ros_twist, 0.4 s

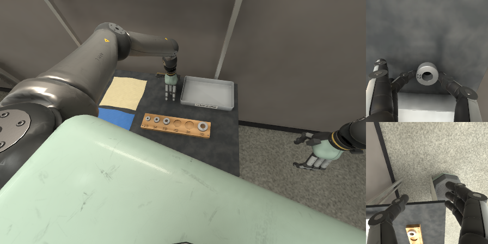R 417 -361 193, -1 0 -100, -97 -24 1, 77, tips 0 -48 145, 23 46 147, 0 47 147, -23 46 147. L 633 321 24, 0 1 -100, 97 24 0, 39, tips 0 30 145, 23 -87 141, 0 -27 146, -23 -78 145. Base. Camera 114 24 736, 41 17 -90, 39 -92 0

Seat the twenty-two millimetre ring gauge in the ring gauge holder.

right_twist: {linear: {x: 0.000, y: 0.000, z: 0.000}, angular: {x: 0.00, y: 0.00, z: 0.00}}
right_gripper: {position: 0.077}
right_thumb: {thumb_x: 0.000, thumb_y: 0.000, thumb_z: 0.000}
right_index: {index_x: 0.000, index_y: 0.000, index_z: 0.000}
right_middle: {middle_x: 0.000, middle_y: 0.000, middle_z: 0.000}
right_ring: {ring_x: 0.000, ring_y: 0.000, ring_z: 0.000}
left_twist: {linear: {x: 0.000, y: 0.001, z: 0.041}, angular: {x: 0.00, y: 0.00, z: 0.00}}
left_gripper: {position: 0.025}
left_thumb: {thumb_x: 0.000, thumb_y: 0.000, thumb_z: 0.000}
left_index: {index_x: 0.000, index_y: 0.000, index_z: 0.000}
left_middle: {middle_x: 0.000, middle_y: 0.000, middle_z: 0.000}
left_ring: {ring_x: 0.000, ring_y: 0.000, ring_z: 0.000}
cmd_vel: {linear: {x: 0.000, y: 0.000}, angular: {z: 0.000}}
